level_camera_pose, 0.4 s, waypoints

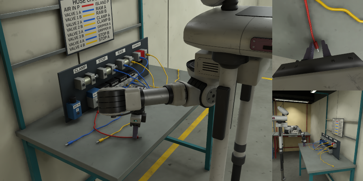R -36 747 1161, -11 99 2, 11 -1 99, 26. Base. Camera 769, -2 41 91, 100 4 0
R491687540489599502511499599026 B500500500

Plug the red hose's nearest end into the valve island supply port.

R489682543488599503520499598026
